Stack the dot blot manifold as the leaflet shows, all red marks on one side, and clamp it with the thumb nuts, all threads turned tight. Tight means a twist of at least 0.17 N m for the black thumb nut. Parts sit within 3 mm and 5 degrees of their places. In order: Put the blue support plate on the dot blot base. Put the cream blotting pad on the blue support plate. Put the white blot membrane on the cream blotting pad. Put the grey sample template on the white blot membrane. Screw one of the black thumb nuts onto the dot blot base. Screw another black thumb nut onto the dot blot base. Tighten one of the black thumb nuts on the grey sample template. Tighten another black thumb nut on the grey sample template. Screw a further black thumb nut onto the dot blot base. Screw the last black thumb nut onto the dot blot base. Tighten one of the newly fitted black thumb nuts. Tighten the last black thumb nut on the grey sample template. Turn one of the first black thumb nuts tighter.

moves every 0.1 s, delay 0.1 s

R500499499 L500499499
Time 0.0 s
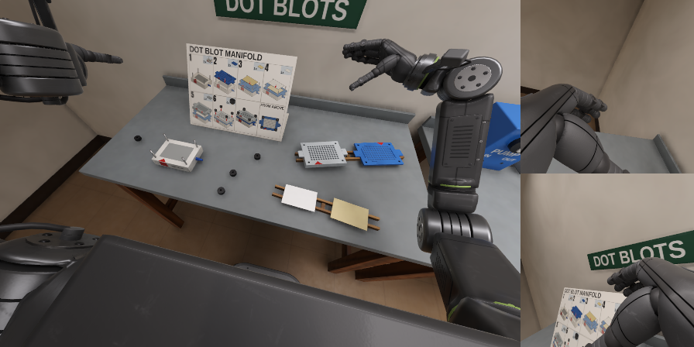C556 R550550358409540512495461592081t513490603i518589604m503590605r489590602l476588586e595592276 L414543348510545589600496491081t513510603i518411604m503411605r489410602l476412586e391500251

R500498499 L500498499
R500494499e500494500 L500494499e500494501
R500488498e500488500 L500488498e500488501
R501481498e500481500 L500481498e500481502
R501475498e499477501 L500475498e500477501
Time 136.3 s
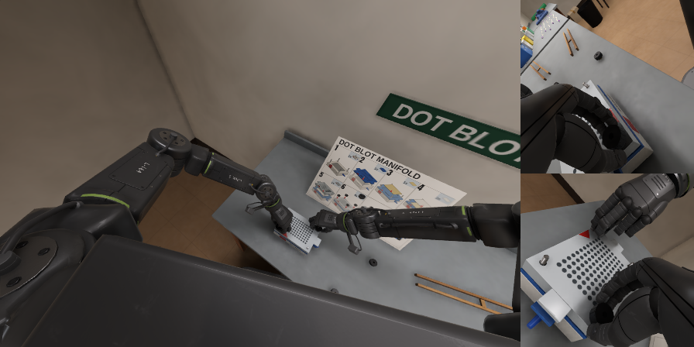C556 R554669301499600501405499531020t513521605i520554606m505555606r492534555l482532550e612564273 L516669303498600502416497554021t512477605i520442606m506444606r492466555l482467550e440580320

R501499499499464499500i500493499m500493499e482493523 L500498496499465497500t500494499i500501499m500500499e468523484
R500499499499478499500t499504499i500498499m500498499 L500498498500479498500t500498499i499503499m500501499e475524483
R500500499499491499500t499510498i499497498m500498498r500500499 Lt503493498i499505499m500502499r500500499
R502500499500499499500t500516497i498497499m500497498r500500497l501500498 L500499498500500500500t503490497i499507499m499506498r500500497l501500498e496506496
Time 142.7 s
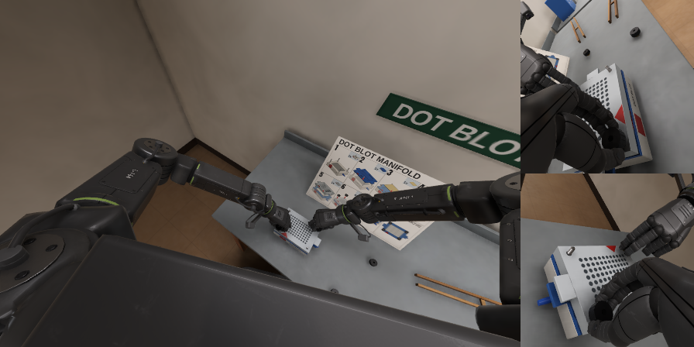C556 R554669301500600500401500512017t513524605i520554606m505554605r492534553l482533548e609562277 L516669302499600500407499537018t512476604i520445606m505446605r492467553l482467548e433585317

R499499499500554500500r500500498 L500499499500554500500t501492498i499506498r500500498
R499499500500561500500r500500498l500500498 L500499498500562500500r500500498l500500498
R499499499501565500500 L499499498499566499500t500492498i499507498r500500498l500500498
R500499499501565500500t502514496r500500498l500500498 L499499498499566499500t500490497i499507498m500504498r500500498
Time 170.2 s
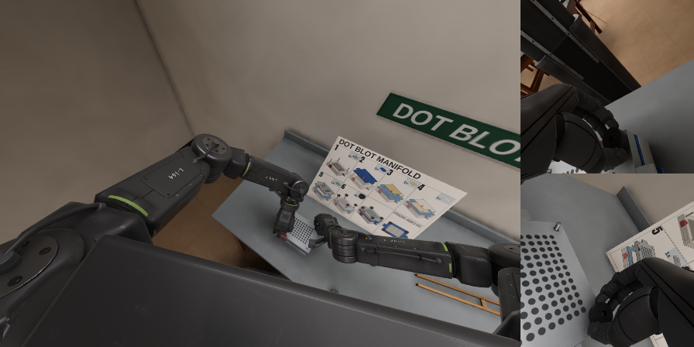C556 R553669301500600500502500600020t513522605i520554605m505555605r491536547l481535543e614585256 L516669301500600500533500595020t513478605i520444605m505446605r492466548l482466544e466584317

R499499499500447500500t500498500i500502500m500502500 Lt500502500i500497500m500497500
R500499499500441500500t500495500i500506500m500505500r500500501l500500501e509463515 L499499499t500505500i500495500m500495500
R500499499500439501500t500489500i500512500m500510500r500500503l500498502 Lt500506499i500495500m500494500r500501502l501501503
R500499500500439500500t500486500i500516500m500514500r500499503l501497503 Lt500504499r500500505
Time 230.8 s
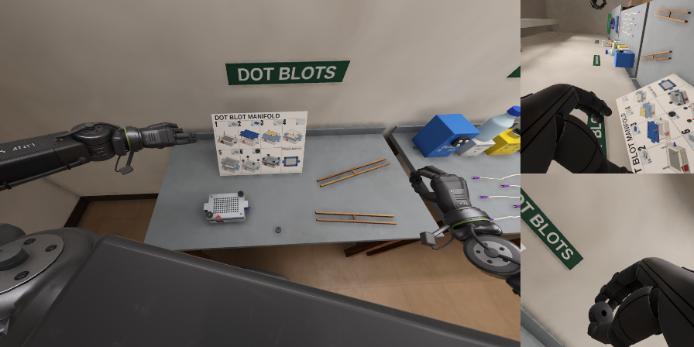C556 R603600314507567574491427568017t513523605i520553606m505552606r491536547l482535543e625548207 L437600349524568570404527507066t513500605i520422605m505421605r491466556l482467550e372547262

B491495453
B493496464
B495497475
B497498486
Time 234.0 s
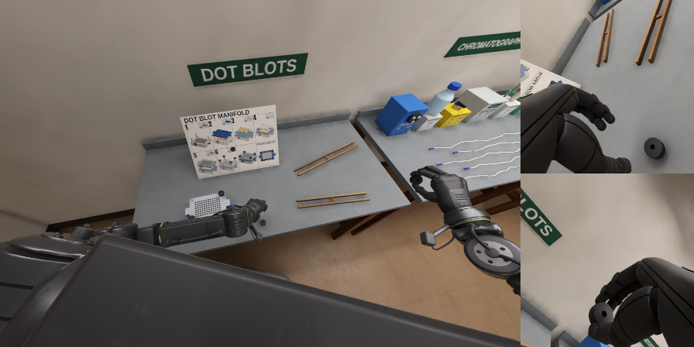C556 R603601314507567574491427568018t512522605i520552605m505552606r491536547l482535543e625548207 L499670313501600504449504414041t513488604i520434606m505434605r491466556l482467550e413615273

L507514495495494501500
L503509498
Rt502513497
hold
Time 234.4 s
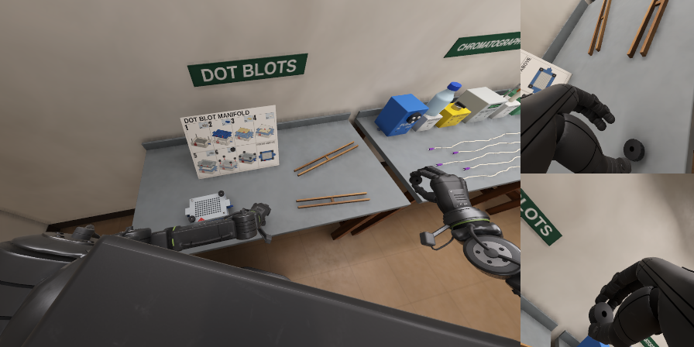C556 R603601314507567574491427568018t512522605i520552605m505552606r491536547l482535543e625548207 L501674311500600500454500411041t513488604i520434606m505434605r491466556l482467550e417618272

hold
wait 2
L498499499
L497499500
hold
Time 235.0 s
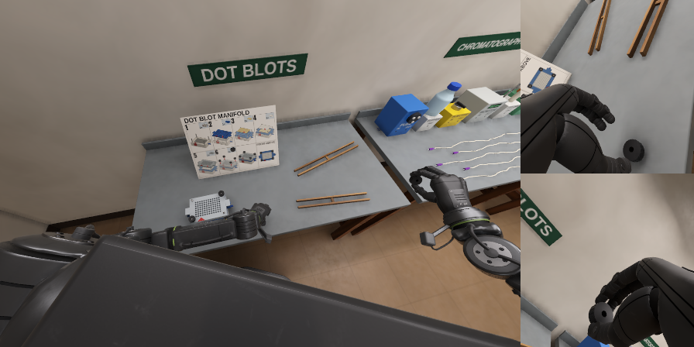C556 R603601314507567574491427568018t512522605i520553605m505552606r491536547l482535543e625548207 L501673312500600500454500411041t513488604i520434606m505434605r491466556l482467550e417618272

hold
hold
L499508499
L499517499
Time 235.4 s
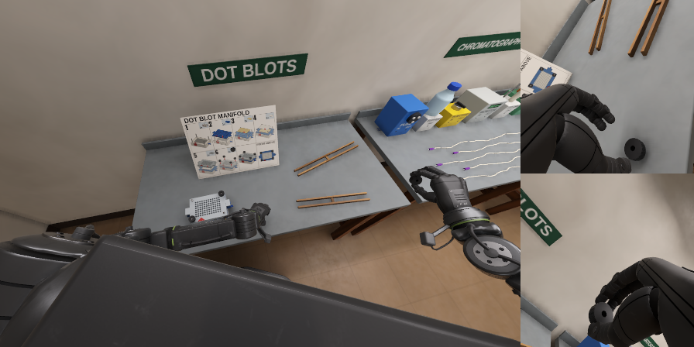C556 R603601314507567574491427568018t512522605i520553605m505552606r491536547l482535543e625548207 L501674312500600500454500411041t513488604i520434606m505434605r491466556l482467550e417618272

L499522499
L499522499
L499518499
L500515499t500497500i500503500m500502500
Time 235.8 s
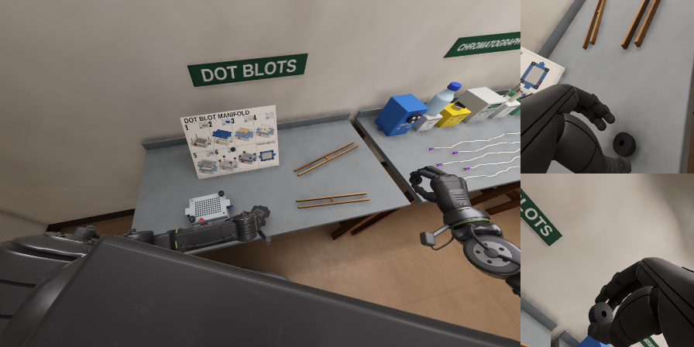C556 R603601314507567574491427568018t512522605i520553605m505552606r491536547l482535543e625548207 L501681312500600500454500411041t513488604i520434606m505434605r491466556l482467550e419619270

L499511499t500495500i500505500m500505500
L499507499t500495500i500506500
L499504500t500495500i500506500m500505500
L499501500t500496500i500506500m500505500
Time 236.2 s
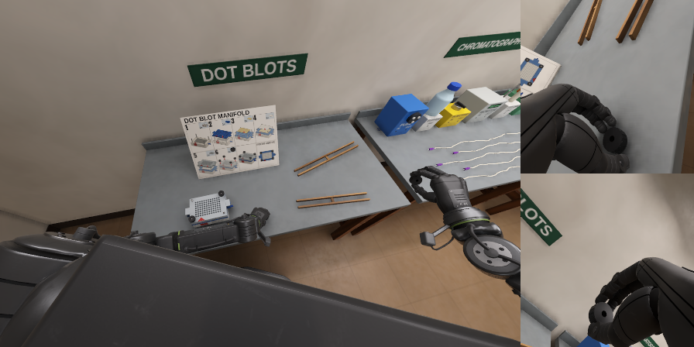C556 R603601314507567574491427568018t512522605i520553605m505552606r491536547l482535543e625548207 L501685312500600500454500411031t513483604i520440606m505439605r491466556l482467550e420620270

Lt500496500i500506500m500505500
Lt500496500i500506500m500505500
Lt500496500i500506500m500505500
Lt500496500i500506500m500505500
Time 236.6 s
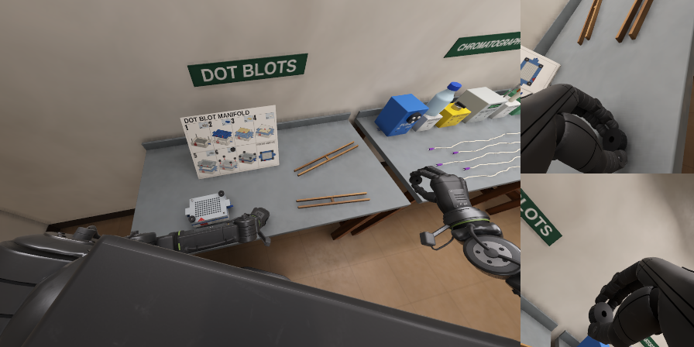C556 R603601314507567574491427568018t512522605i520553605m505552606r491536547l482535543e625548207 L501685312500600500454500411021t513479605i520446606m505445605r491466556l482467550e420620270

Lt500501500i500501499m500505500
Lm500505500
Lm500505500
Lt500495500i500502500m501500500
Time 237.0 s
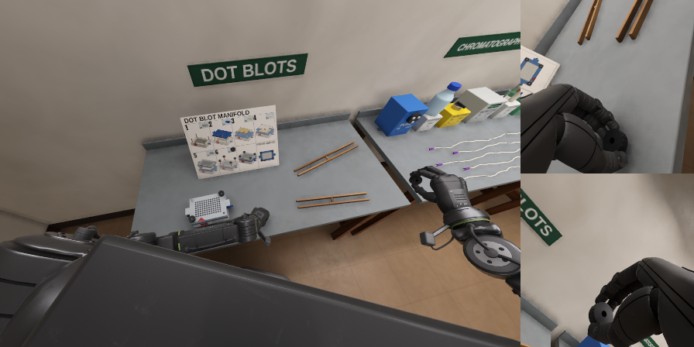C556 R603601314507567574491427568018t512522605i520553605m505552606r491536547l482535543e625548207 L501685312500600500454500411020t512481605i520447605m505450606r491466556l482467550e420620270

Lt501490498i499504499m500501499r500500498l501500499
L500500498l501500498
Li499504499m500503498r500500497
Lt501492498i500506499m500504498l501500498
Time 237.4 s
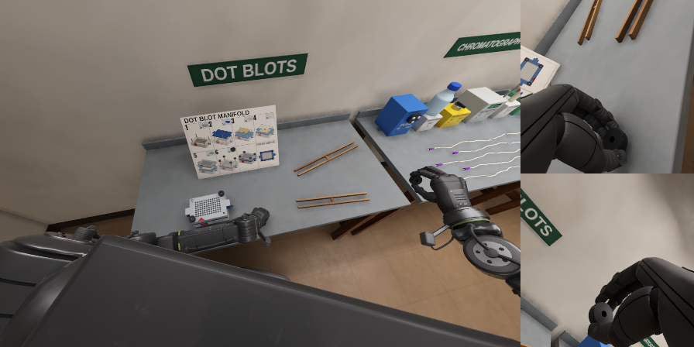C556 R603601314507567574491427568018t512522605i520553605m505552606r491536547l482535543e625548207 L501685311500600500454500411018t513478605i520447605m505449605r492466554l482467549e420620270

Lt500491498r500500498l500500498
Lr500500498
Lt501491498r500500498l500500498
R498496499
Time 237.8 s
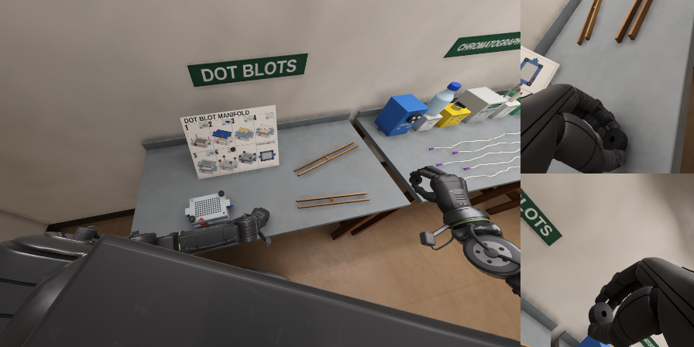C556 R603601314507567574491427568018t512522605i520553605m505552606r491536547l482535543e625548207 L501685311500600500454500411017t512478604i521448606m506449605r492466552l482467547e420620270

R498482499 L499497499r500500498l501499498
R498468499 L499494499
R498470498 L498489499
L498484500t502491498r500499498l500500499
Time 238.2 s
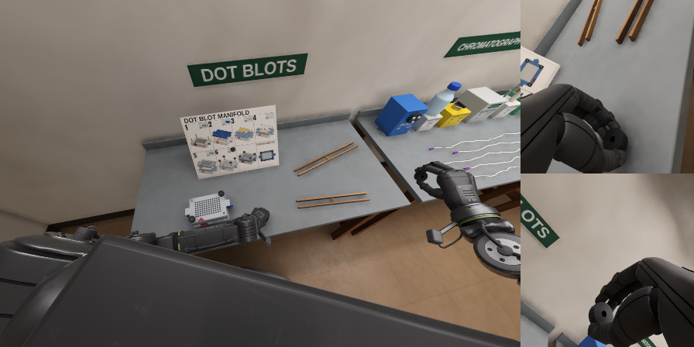C556 R603593314507567574491427568018t512522605i520553605m505552606r491536547l482535543e624546203 L501683311500600500454500411017t512478604i521448606m505449605r492466550l483466545e419619270

L499477500e494496506
L499470500e493495508
L500460499e492494509
L499454499i498506498r500499499l500499499e493494509
